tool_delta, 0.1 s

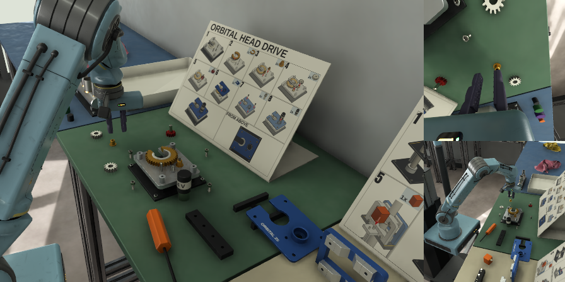R -223 482 834, 2 100 -3, -95 1 -32, 21. Base. Camera 542, 3 52 85, 100 -5 0

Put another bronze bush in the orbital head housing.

R487509516499496509500 B500500500
